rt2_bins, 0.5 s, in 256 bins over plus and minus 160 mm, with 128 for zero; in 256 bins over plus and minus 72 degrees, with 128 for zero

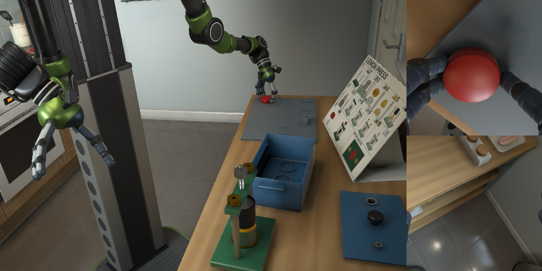R 455 -355 333, 67 -24 -71, 1 -95 32, 126, tips 0 -75 146, 12 74 147, -12 74 147. L 116 683 27, 1 0 -100, 96 -27 1, 49, tips 0 33 145, 12 -33 146, -12 -34 146. Base. Camera 1102 -579 707, -67 58 -47, 69 72 -9

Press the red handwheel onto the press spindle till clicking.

0 128 128 128 128 128 128 0 128 128 128 128 128 128 128 128 128 128 128 147 128 128 128 188 128 125 126 128 132 127 128 133 127 128 128 128
